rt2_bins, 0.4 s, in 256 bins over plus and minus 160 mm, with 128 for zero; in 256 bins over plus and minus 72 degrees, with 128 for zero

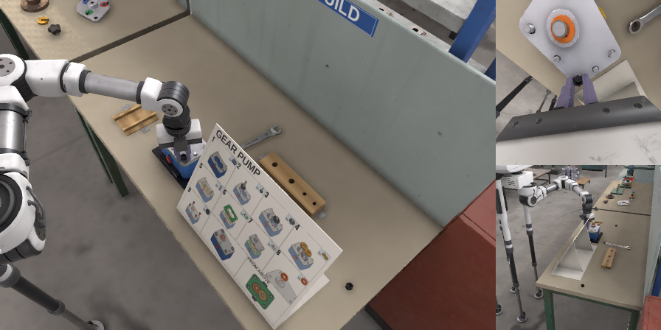R 663 87 104, 0 -1 -100, 89 -46 0, 16. Base. Camera 372 -506 998, 38 42 -82, 77 -63 3

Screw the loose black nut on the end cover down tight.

0 128 128 129 129 120 50 227 128 128 128
